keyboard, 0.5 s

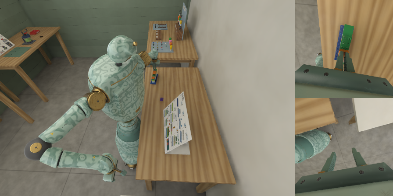R -225 911 210, 0 100 0, -9 0 -100, 50. L 52 955 1285, 2 100 2, 98 -1 -20, 5. Base. Camera 1087, -2 74 67, 100 3 0

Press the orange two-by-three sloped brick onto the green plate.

L> d1 r13 z2
